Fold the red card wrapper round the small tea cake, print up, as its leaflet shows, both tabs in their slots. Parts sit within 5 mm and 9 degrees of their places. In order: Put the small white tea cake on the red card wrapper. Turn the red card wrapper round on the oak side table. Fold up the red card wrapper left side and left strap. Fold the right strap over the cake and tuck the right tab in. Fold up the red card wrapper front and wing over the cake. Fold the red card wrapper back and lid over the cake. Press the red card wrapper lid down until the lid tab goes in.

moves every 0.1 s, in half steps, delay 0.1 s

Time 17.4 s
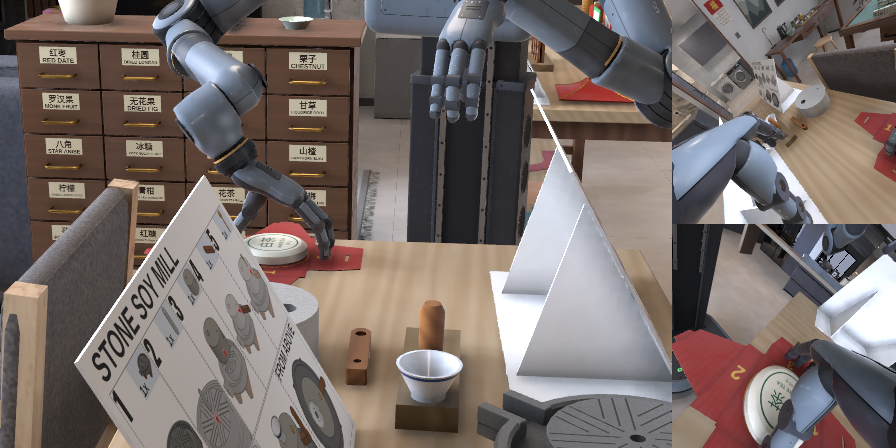C518 R477635633500600500600500491096t517479617i530614619m506615620r481614617e435569717 L537576610500600500534500594096t517513622i529394623m506393625r482393621e619578647

R500480500
R500464500
R500448500
R500454500
R501478502
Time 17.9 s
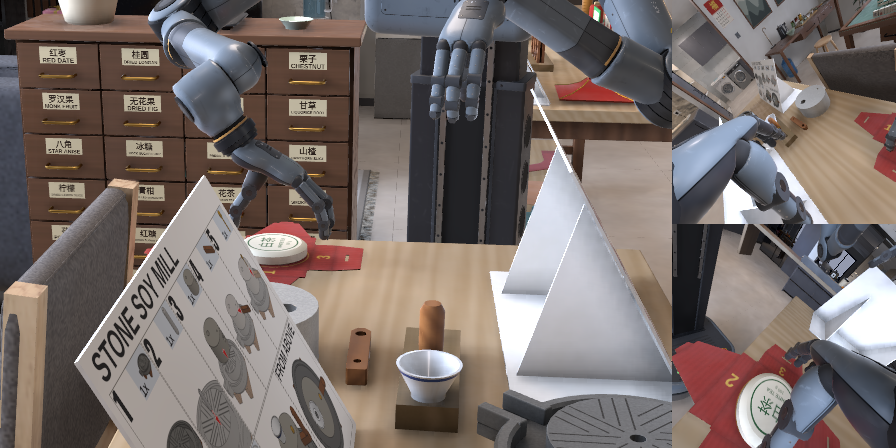C518 R477625633500600500600500491096t517479617i530614619m506615620r481614617e433566718 L537576610500600500534500594096t517513622i529394623m506393625r482393621e619578647

hold
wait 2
R500500500 Lm500507500r500502500
Lm500533495r502520501
Li500501500m500555474r504551488
Lm500552458r505562459
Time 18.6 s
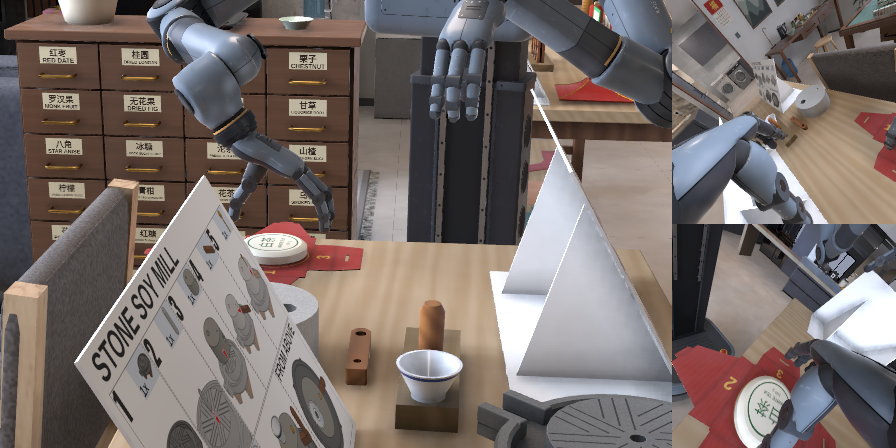C518 R477624634500600500600500491096t517479617i530614619m506615620r481614617e433566718 L537576610500600500534500594096t517513622i529394623m506404624r483399622e619578647

Lm500529461r503544450
Lm500509478
Lm500503491r500502485
Lm500501494r500501494
Lm500500496r500499495
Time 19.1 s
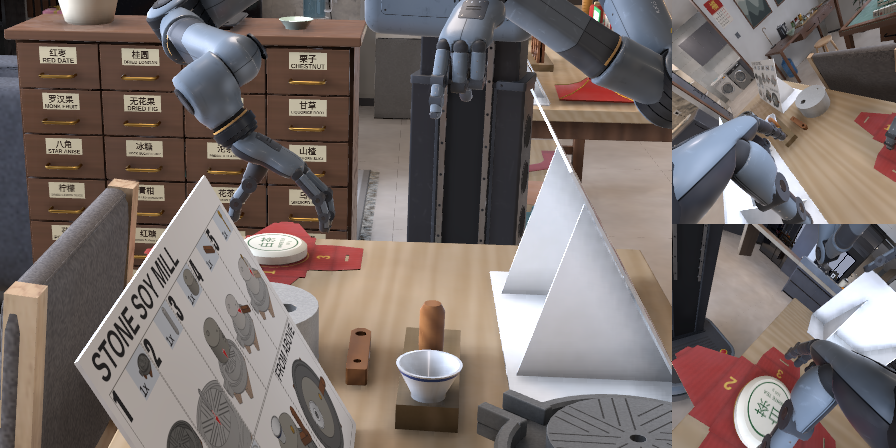C518 R477624634500600500600500491096t517479617i530614619m506615620r481614617e433566718 L537576610500600500534500594071t517513622i529395624m506457578r487461571e619578647

Rt500501501i500499501m500493501r500499500
Rt500503502i500496503m500467499r502478503
Rt500506503i499493504m500443481r505445492
Rt500507504i499492504m500441461r505431463
Rt500506503m500464461r503452451
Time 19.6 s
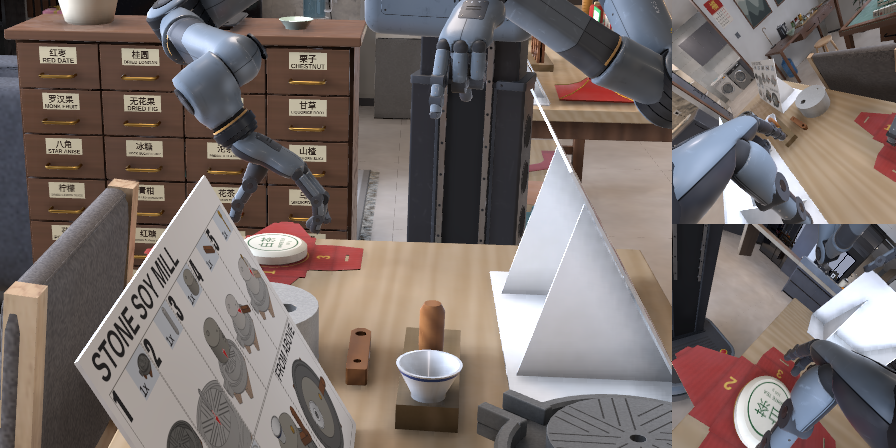C518 R477624634500600500600500491090t517483620i529609622m506568611r485574616e433566718 L537576610500600500534500594071t517513622i529395624m506456575r487460567e619578647

Rm500486477r501480463
Rm500497492
Rm500498494r500499494
R498500501500504500500t500503501i500498501m500499495r500500495 L498502501t500497501i499508502
R489500512500514500500t499508501i499492501 L490514503500504500500t500492502i499510502
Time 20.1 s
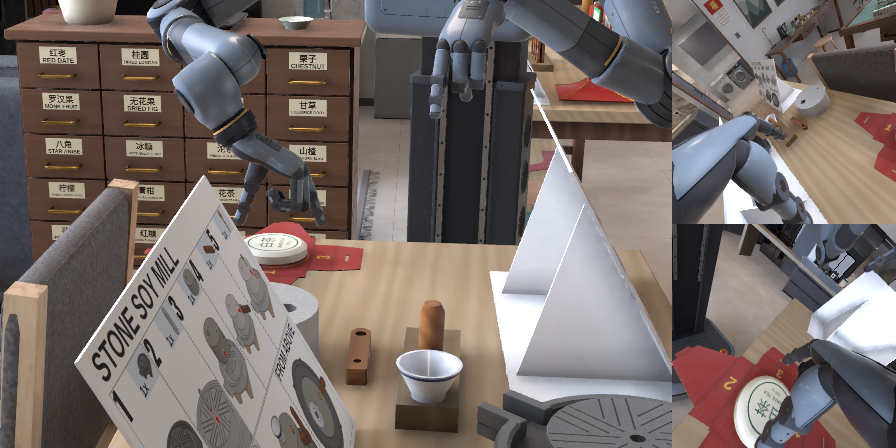C518 R477624634500600500600500491071t517487622i529605624m506544579r487540571e433566718 L537576610500600500534500594071t517513622i529395624m506456575r487460567e619578647

R481502524501524502500t499512501i499488501 L478530505502510499500t500488502
R474502529501528502500t499507501i499490500 L467544507502514499500t500492501i500505500
R473504530501530502500t500505500 L458556509502516499500t500496500i500503500
R473504530501532502500t500503500i500500499 L452568511502520499500t500497500i500503500
R474504532501532502500t500504500i500499500 L448574512503522500500t500497500i500503500
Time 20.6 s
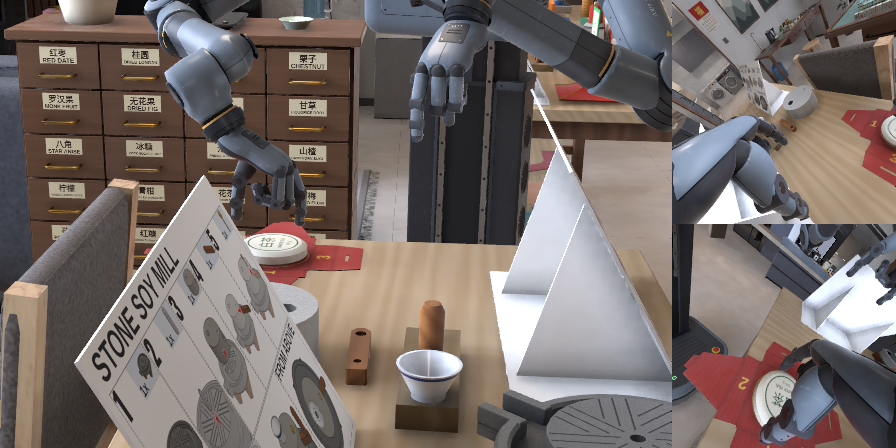C518 R471625640499600501594501466052t517499624i528591625m506544575r487540567e430563732 L529588612502600502545498589054t517502624i528407625m506456575r487460567e618580649

R474502532501532502500t500501500i500500499 L445578512503522500500t500487501i499512501m500500497r500500498
R473504530501532504500i500499500 L443578513503524500500t500499500i500501500m500500499r500501500
R473504530503532503500i500501500 L445576512500524500500t500492500i500507500m500500499r500500499
R473504530501532502500e494470546 L446574510500522500500t500505499i501494499m500500502r500500501
R474504532501532502500 L451568509503520500500
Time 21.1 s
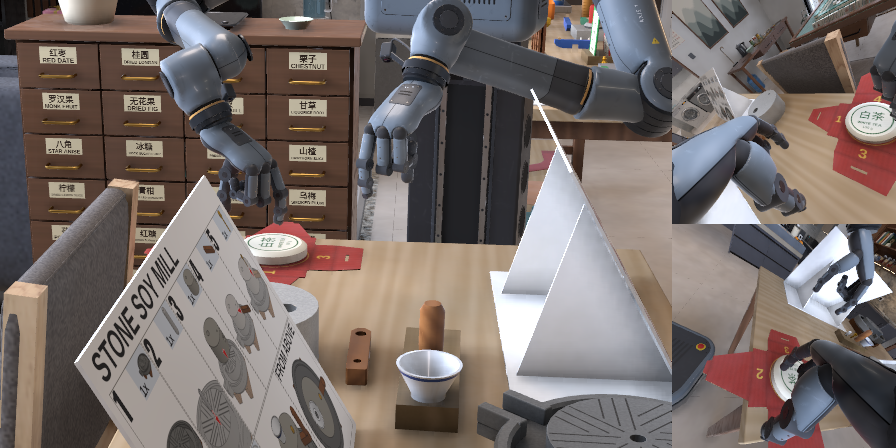C518 R465626648498600503581504442050t517501624i528591625m506544575r487540567e428558744 L515607615504600503561495579044t517495624i527413626m506456574r487460566e614583650

R473504530501532502500 L456560510503518500500
R473504530501532502500 L462554508501516502500
R473504530501532504500 L467546507501514502500
R477508526501532504500 L475538505500512500500t500501500
R484512521501530502500 L483534504500510500500e491498495
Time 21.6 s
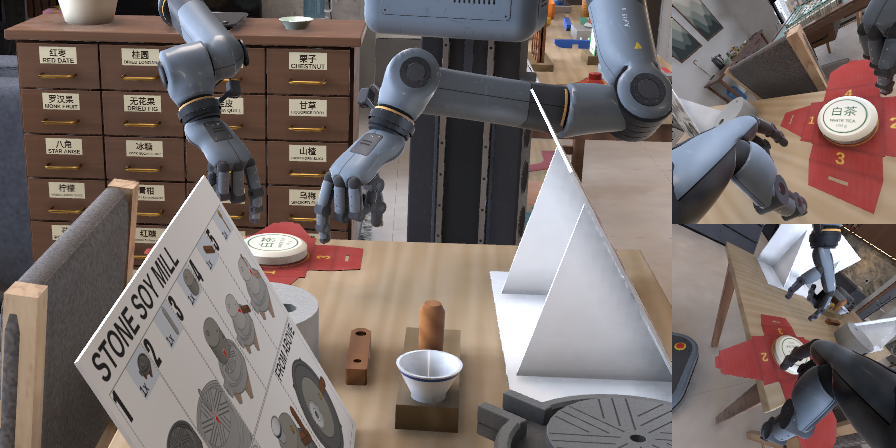C518 R456627657497600505557506418051t517501624i528592625m506544575r487540567e429550758 L503625618505600504574493566050t517498624i528408625m506456575r487460567e606584650

R492516512501524502500 L491528502500506500500
R497516505501518502500 L497520500501504502500
R498510501 L500510500
hold
hold
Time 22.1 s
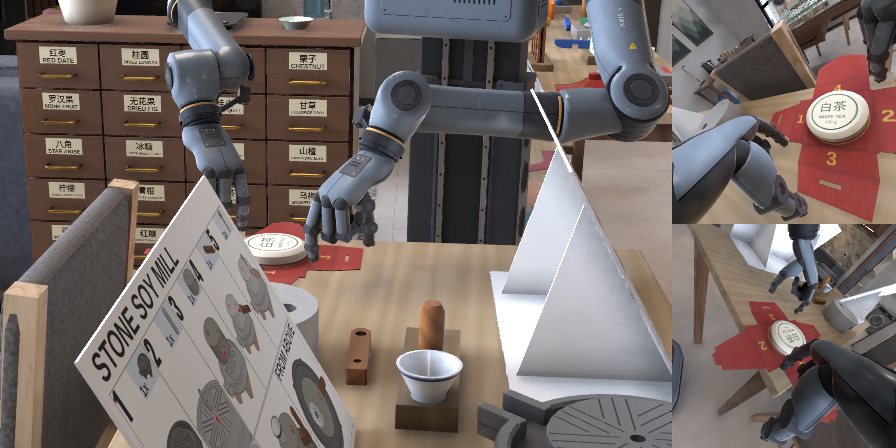C518 R455630660498600507542507410051t517501624i528592625m506544575r487540567e431552761 L501630618505600505577493563050t517499624i528408625m506456575r487460567e606584650

hold
R495512497 L503512503
R489522496 L505522506499502498500
R490524498 L505524506
R493522498498500501500 L503522503500500500500
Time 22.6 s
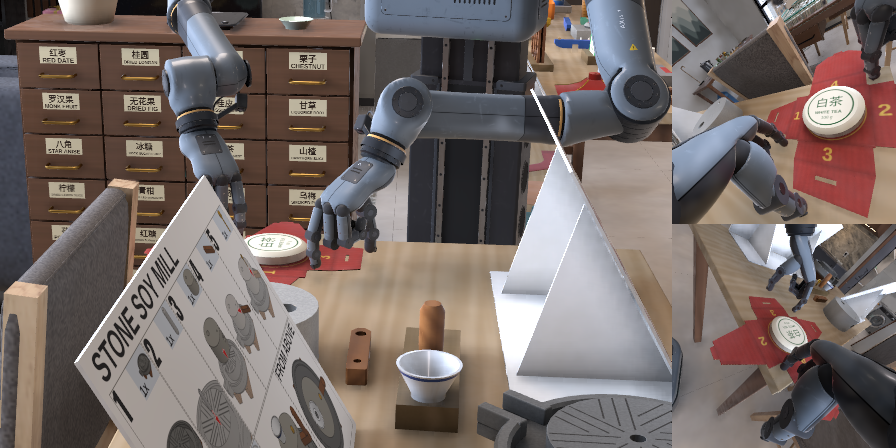C518 R453633659497600507542507410051t517501624i528592625m506544575r487540567e431554761 L502633619506600504578493562050t517499624i528408625m506456575r487460567e606585650

R497520500 L501516502
R496522501 L499512498
R494524502 L497512497
Ri500503500
L499512498
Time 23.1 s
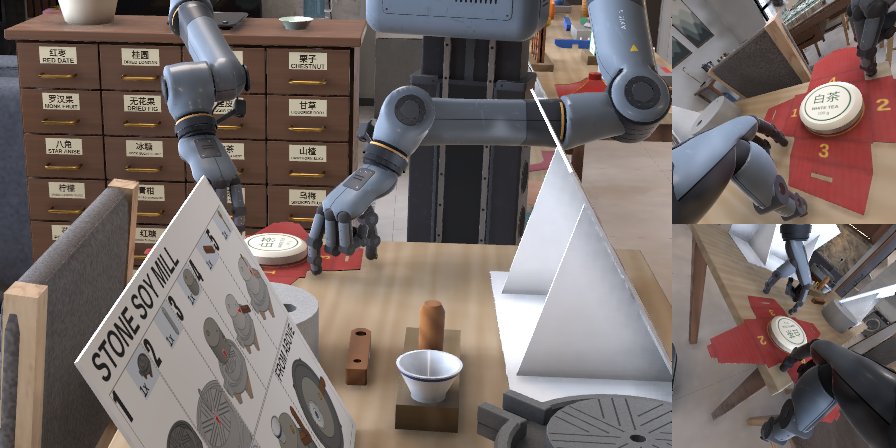C518 R453634658498600503543503410049t517501624i527589625m506544575r487540567e432555760 L502636619504600503578495563050t517499624i528409625m506456575r487460567e607586652

Ri500504500
R495520504i500505500 L497510500
R500512503 L494508505
R504502502i500506500 L489504512
R506502501 L495504512
R502502496i500505500 L504504507503498497500
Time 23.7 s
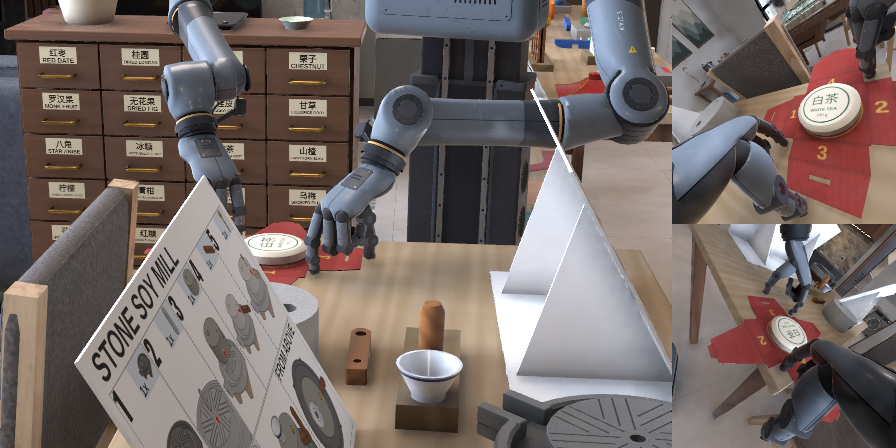C518 R453634658498600504543505410050t517501624i528591625m506544575r487540567e432555761 L501636620505600503578494563050t517499624i528408625m506456575r487460567e606586652

R501502492504498502500 L511504504
R501502489i500502500 L514504504500498497500
R500504484501498502500 L517504505500496497500i500503501
R500504482501498502500 L521504504502496499500
R499504477501498502500i500501500 L527504504502494499500
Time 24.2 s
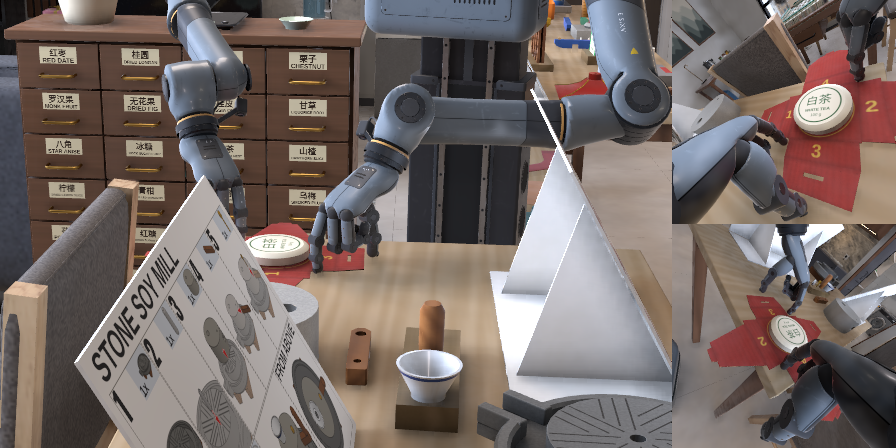C518 R454634655497600505544506410052t517501624i528594625m506544575r487540567e431557757 L504636622505600504576494565052t517499624i528406625m506456575r487460567e609587654

R500504472501496502500i500500499 L529504507502492499500i500504500
R502504465501496502500 L533504512500490497500
R504504458503496500500 L536504512500490497500i500504500
R508504452503494500500i500502500 L537504516502490499500
R511504447500492500500 L538504518502488499500
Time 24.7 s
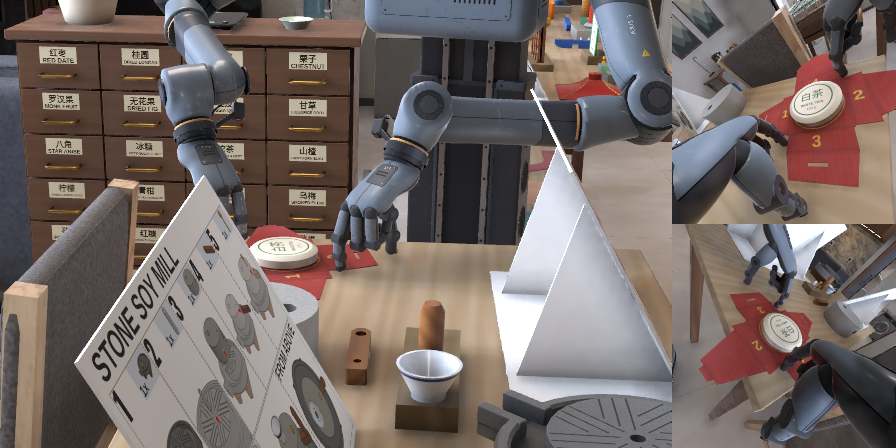C518 R454634648497600506547507412050t517501624i528591625m506544575r487540567e431561750 L511635625504600504571494570050t517499624i528408625m506456575r487460567e615588658

R516504440500494500500 L538504521502486499500
R521504437501494502500 L536504525502486499500
R526504434501492502500i500504500 L532504526500486497500
R531504433500492500500 L527504527500486497500e518502522
R535506435500492500500 L523504525503486497500i500501500
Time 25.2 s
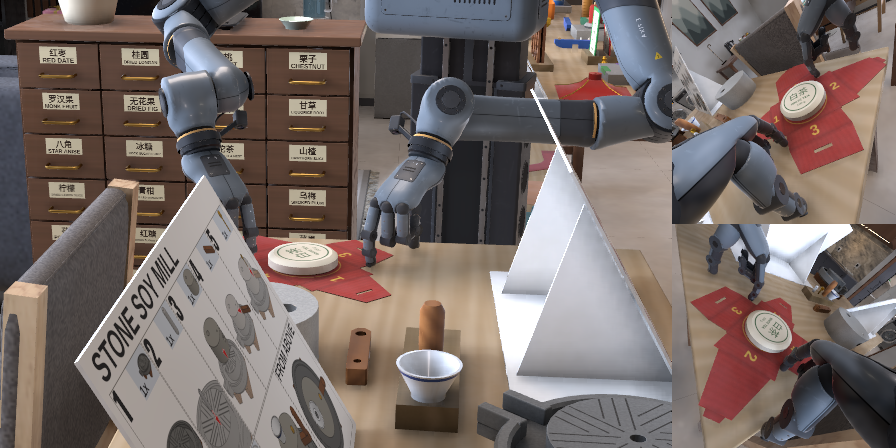C518 R460634629497600506554507416050t517501624i528591625m506544575r487540567e434569730 L521636631504600504561494579050t517499624i528409625m506456575r487460567e624589666

R539504437500492503500i500504500 L519504523503486497500
R541504443500494503500 L514504520502486499500
R541506446500494500500 L510504518502488499500
R540506451500494500500i500503499 L505504516502488499500
R540506457501494502500 L501504514502490499500
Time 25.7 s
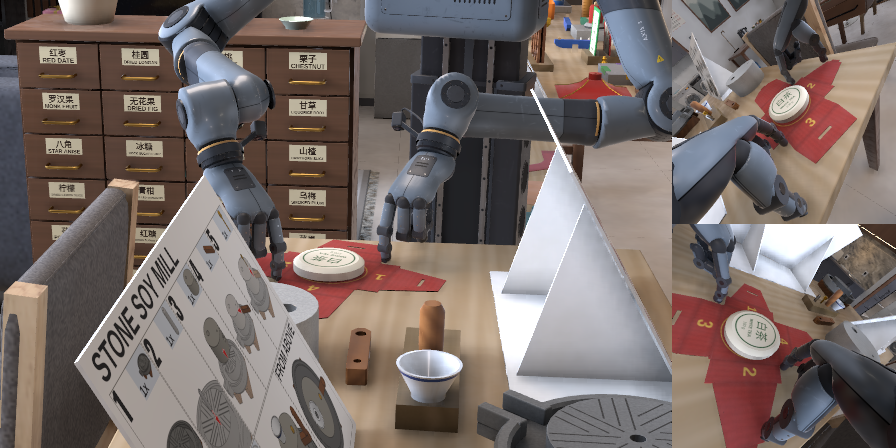C518 R469634615496600505559506420051t517501624i528592625m506544575r487540567e438572717 L525636637503600505552494585050t517499624i528408625m506456575r487460567e625591671

R536504465501496502500 L502504512502492499500
R533504471500496500500 L500504510502492499500
R528504477500496500500 L498504507502494499500
R523504481i500502500 L498504504502494499500
R519504485501498502500i500501500 L498504504
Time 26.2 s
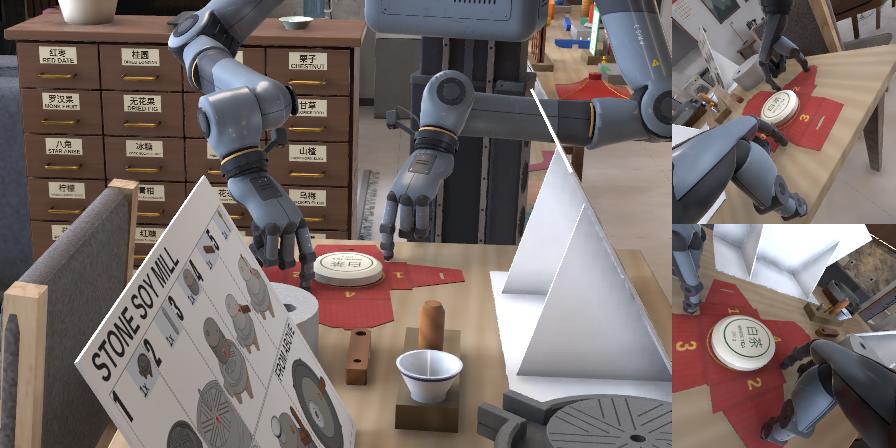C518 R478634605496600505563506423051t517501624i528593625m506544575r487540567e444574706 L525636639502600505545494589051t517499624i528408625m506456575r487460567e624592674

R514504489 L500504503502498499500
R512504493 L500504503502498499500
R511504494500498500500
L500504503502498499500
L500504500
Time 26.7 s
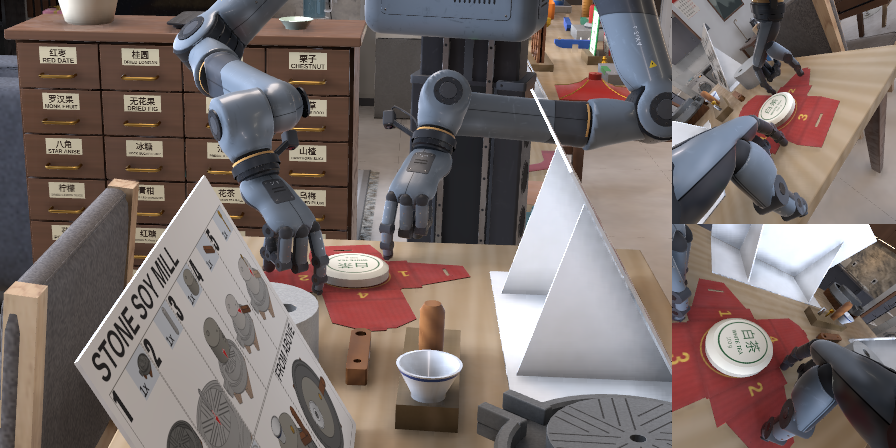C518 R482634602496600505564506424051t517501624i528592625m506544575r487540567e446574702 L525636640502600505543494590051t517499624i528408625m506456575r487460567e623593675

hold
Ri500501500
Rt500502500i500497499 L501502502t500498500i500505498
R500492500t500505496i499495495 L501492502t500495496i500506495
R500480500501500502500i499493494 L500482497i500506494
R499470498504502505500t500505493i500495493 L502478483500496500500t500495493i500503493
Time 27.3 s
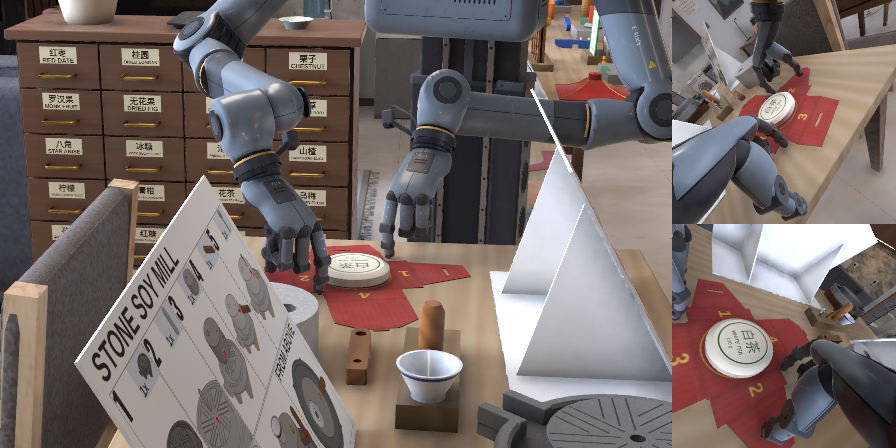C518 R483633602496600505565507424044t517505622i527587622m506544575r487540567e445574702 L525635640503600506542494590043t517495622i527415621m506456575r487460567e622593675

R502466499508502506500t500504493i500496494 L505484465497492500500t500496493i500502495
R513466497512502511500t500503500i500497500 L507492442497488500500t500497500i500502500m500500499e494496479
R526470494517502514500t500509500i499491499m500500497r500500498 L510496424496484501500t500491500i499509499m500500497r500500498e493494475
R533494493517502514500t500501498i500500499m500500499r500501500 L511500419496482501500t500499500i500502500m500500499r500501500e491496476
R532516492516502513500m500500501r500500501 L510506424494484502500t500495497i500504498m500500499r500500499e489496480
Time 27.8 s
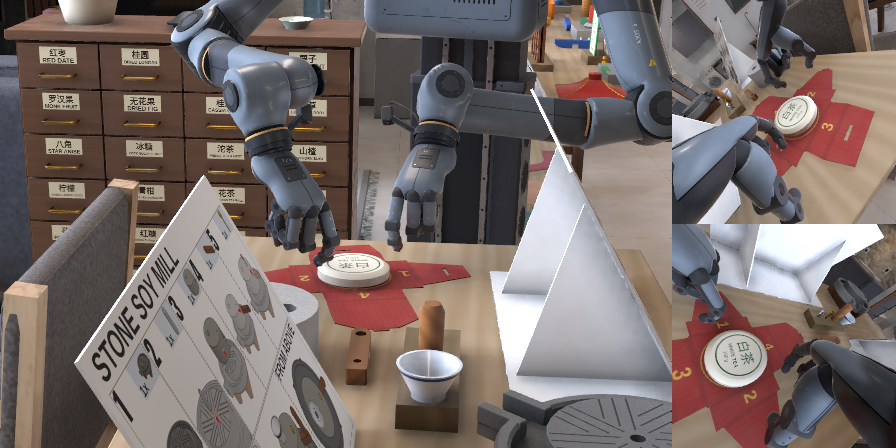C518 R485625602488598514562518424035t517511618i527581617m506544574r487540566e446570696 L526632628502600504534496594035t517489618i527419617m506456574r487460566e621592671

R520528496513500510500m500500502r500500501 L507520448494486502500t500493497i500505498m500500497r500500497
R507530499509500508500 L503532469496486501500r500500497
R500526500506500508500 L501534489498490501500t500505499i501494500m500500502r500500502
R501520502504500505500 L500528497498494501500
R505510506 L500516500
